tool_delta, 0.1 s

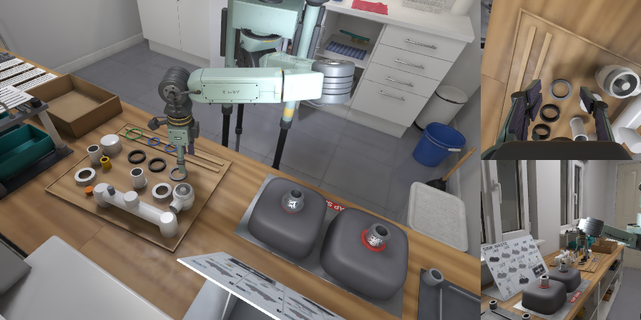R -124 575 549, 0 100 0, -3 0 -100, 68. Base. Camera 659, 5 72 69, 100 -7 0

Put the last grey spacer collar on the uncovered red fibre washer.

R478499514500499500500 B500500500
